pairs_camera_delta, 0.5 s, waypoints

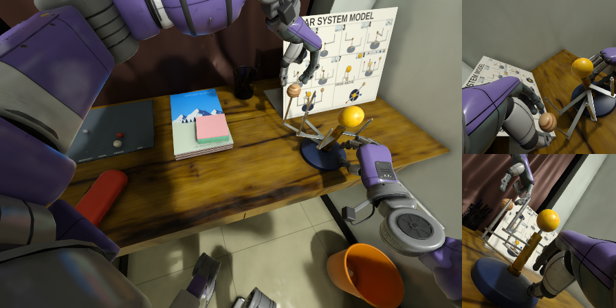R 324 -5 453, 8 -22 97, 7 -97 -22, 24, tips 14 22 126, 21 61 126, 4 62 126, -12 62 122. L 169 -199 425, 3 60 80, -96 25 -15, 42, tips 15 -18 124, 24 -75 125, 6 -75 126, -10 -42 58. Base. Head 30 55. Camera 419, 0 -57 -82

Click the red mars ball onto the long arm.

R: position x=+0 y=+0 z=+1 rotation rx=+0.0 ry=+0.1 rz=+0.0 grip=-9 thumb thumb_x=+1 thumb_y=+10 thumb_z=-2 middle middle_x=+0 middle_y=-1 middle_z=+0 ring ring_x=+0 ring_y=+0 ring_z=+0 | L: position x=-118 y=+2 z=-15 rotation rx=-0.2 ry=-0.1 rz=+0.1 grip=-16 thumb thumb_x=+1 thumb_y=-13 thumb_z=-2 index index_x=+0 index_y=+8 index_z=-1 middle middle_x=+0 middle_y=+8 middle_z=-2 ring ring_x=+0 ring_y=+1 ring_z=+7 | base forward=+0 left=+0 turn_left=+0.0
